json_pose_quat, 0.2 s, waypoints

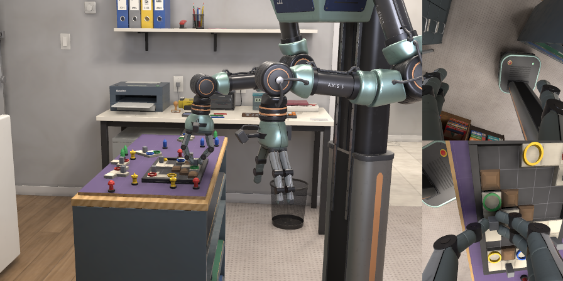R 317 -242 57, 8 -2 -100, 92 -37 9, 8, tips 0 -12 145, 12 12 147, -12 14 146. L 302 300 128, 0 0 -100, 0 -100 0, 126, tips 0 75 145, 12 -74 147, -12 -74 147. Base. Camera 748 1300 464, -29 -93 -21, -96 30 1
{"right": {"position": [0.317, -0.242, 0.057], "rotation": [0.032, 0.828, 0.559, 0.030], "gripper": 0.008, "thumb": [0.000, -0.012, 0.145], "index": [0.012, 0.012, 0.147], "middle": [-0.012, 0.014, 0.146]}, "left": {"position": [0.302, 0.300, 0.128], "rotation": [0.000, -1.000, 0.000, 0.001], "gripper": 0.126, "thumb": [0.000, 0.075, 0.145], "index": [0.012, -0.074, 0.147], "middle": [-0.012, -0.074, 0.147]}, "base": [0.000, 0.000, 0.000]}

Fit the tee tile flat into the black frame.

{"right": {"position": [0.318, -0.242, 0.051], "rotation": [0.032, 0.827, 0.561, 0.026], "gripper": 0.000, "thumb": [0.000, -0.008, 0.144], "index": [0.012, 0.008, 0.145], "middle": [-0.012, 0.010, 0.145]}, "left": {"position": [0.302, 0.301, 0.128]}}
